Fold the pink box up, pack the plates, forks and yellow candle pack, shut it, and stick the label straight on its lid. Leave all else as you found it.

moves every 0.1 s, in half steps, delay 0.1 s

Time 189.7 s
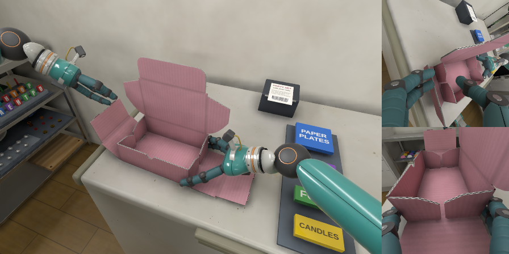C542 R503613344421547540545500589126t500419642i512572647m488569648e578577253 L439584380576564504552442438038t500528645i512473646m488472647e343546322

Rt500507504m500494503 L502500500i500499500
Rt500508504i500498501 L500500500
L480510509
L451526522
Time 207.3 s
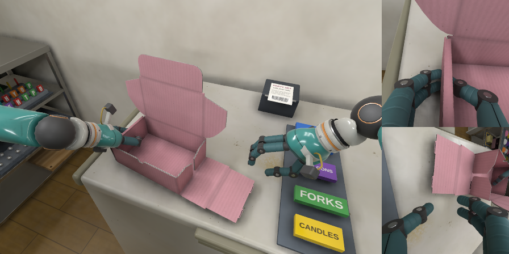C542 R540602331443579520425439526040t500471645i512528646m488528646e584566246 L458613366548566558583488446004t500508641i512488645m488487645e355559331

L502504496500476504500
L502504498500476504500
L502504498500478504500
L502502498500486502500
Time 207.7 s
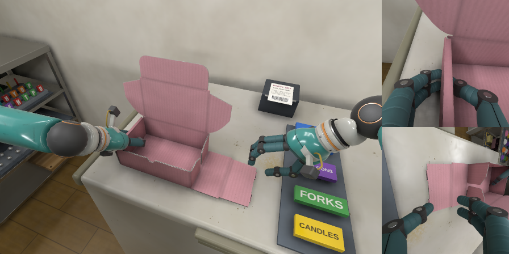C542 R540602331443579520425439526040t500471645i512528646m488528646e584566246 L458614366533568566592492462004t500508641i512488645m488487645e365564335

Lt500483492m500523488
L500502500
hold
Lt500482491i500521490m500524488
L500500498496500502500
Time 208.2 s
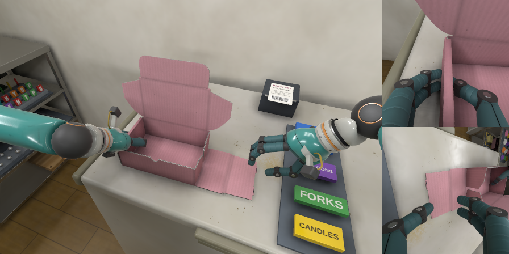C542 R540602331443579521425439526040t500471645i512528646m488528646e584566246 L458614366531568567593492465004t500509642i512488645m488488645e366564336

L500500496494500504500t500484493i500519491m500522489
L502498496492500504500t500487495i500516493m500519491
L502498494492500504500t500491497i500511495m500513494
L500498494492500504500t500497498i500504498m500505498
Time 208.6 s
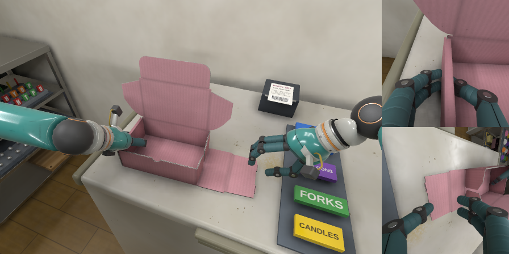C542 R540602331443579520425439526040t500471645i512528646m488528646e584566246 L458613365529571564593493465004t500509642i512488646m488488645e367563336

L500496494492500504500t500500499i500500499m500499500
L500496496492500506500t500501499i500499500m500498500
L500496496492500506500t500499499m500499500
L500496494492500504500t500500499i500499500m500499500
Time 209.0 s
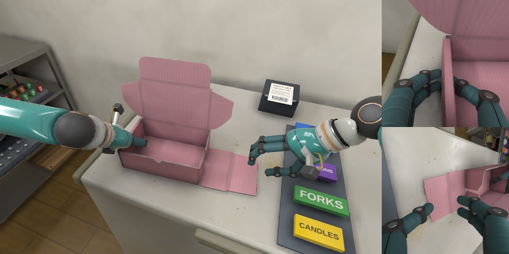C542 R540602331443579520425439526040t500471645i512528646m488528646e584566246 L458613364527576559594494465008t500512642i512486646m488486645e368562337

L500496494494502504500t500503500i500496500m500496500
L500496494494502506500t500512502i500489500m500491500
L500496496492500506500t500510503i500492501m500495501
L502496496492500506500t500512503i500491501m500491501
